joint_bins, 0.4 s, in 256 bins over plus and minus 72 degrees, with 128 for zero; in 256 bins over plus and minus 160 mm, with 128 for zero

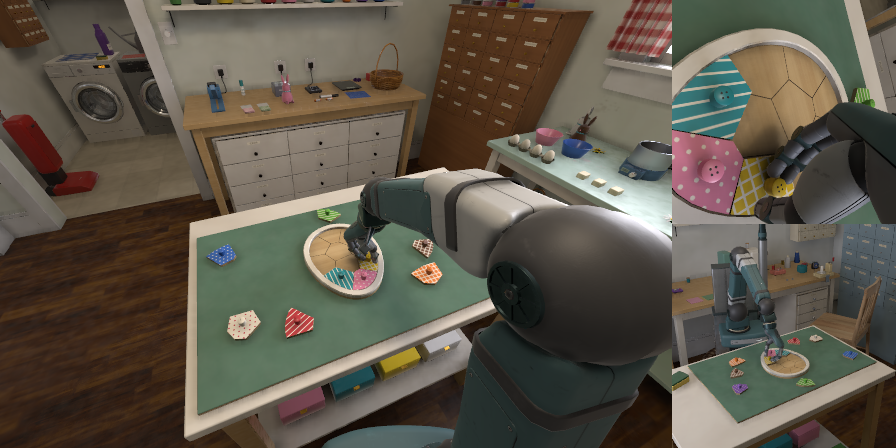R joints -13 7 115 36 -40, 505 91 44, -4 -40 -91, 66 67 -32, 21, tips 15 27 125, 23 60 123, 7 65 125. Torso joints 474. Base. Camera 24 173 574, 75 0 -66, 0 -100 0

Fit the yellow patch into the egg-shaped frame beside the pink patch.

129 127 124 133 128 67 128 128 128 128 130 128 128 128 128 128 128 128 128
